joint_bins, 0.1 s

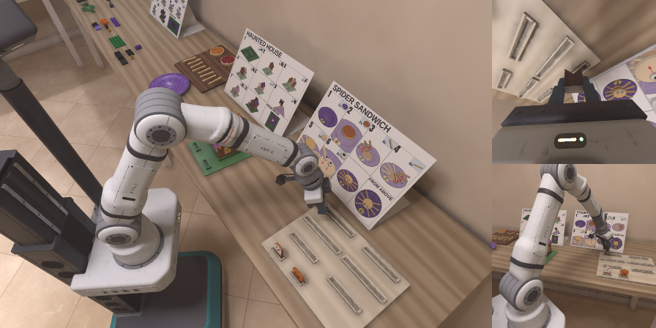R joints -7 26 105 -15 29 -150, 654 48 89, 37 -8 -92, 18 98 -1, 33. Torso joints 403. Base. Camera 433 -427 912, -1 62 -78, 100 -5 -5

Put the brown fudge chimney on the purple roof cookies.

122 121 133 132 130 125 56 128 128 128 128
